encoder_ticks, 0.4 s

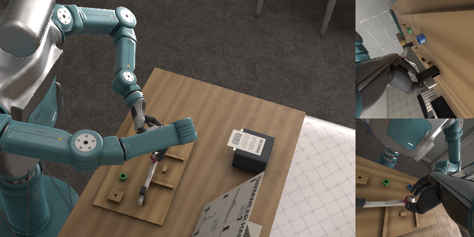R joints 97 -1 -85 40 119 -100 -102, 522 0 114, 0 0 -100, -83 56 0, 30, tips 15 24 124, 24 69 125, 7 69 125. L joints 54 55 -74 129 -8 -36 -9, 515 114 75, 93 1 -37, -1 100 1, 10, tips 19 -29 124, 19 -64 125, 6 -45 63. Torso joints 232. Base. Camera 848 -1118 1584, -15 65 -74, 95 29 6
3152,2036,1085,2504,3406,916,888,30,15,24,124,24,69,125,7,69,125,2660,2671,1203,3518,1962,1641,1945,10,19,-29,124,19,-64,125,6,-45,63,232,0,0,2048

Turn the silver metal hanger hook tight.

3150,2034,1084,2499,3404,915,884,23,15,29,124,24,65,125,7,64,125,2659,2671,1201,3514,1962,1644,1945,0,23,-57,114,20,-36,113,6,-45,63,232,0,0,2048
